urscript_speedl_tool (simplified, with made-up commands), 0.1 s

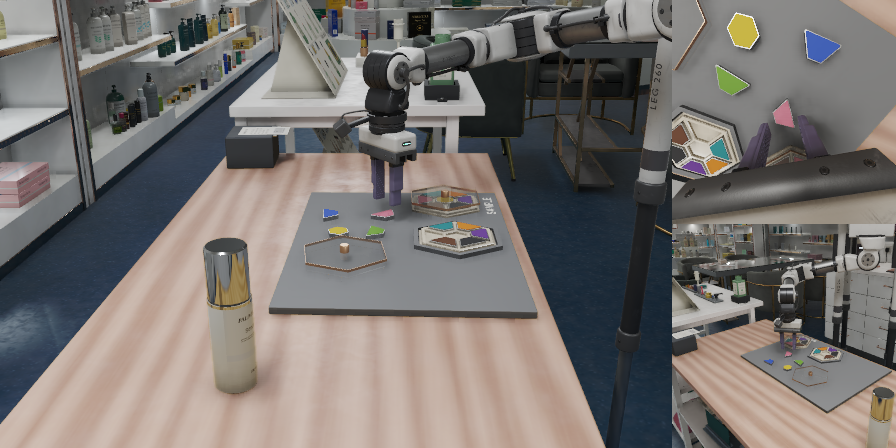R 82 426 1293, 0 100 0, -54 0 84, 39. Base. Camera 479, -1 35 94, 100 2 0

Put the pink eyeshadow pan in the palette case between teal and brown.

speedl(in_tool([0.019, -0.005, 0.041, 0.00, 0.00, 0.00]), a=5)
rq_move(165)
set_base([0.000, 0.000, 0.00])
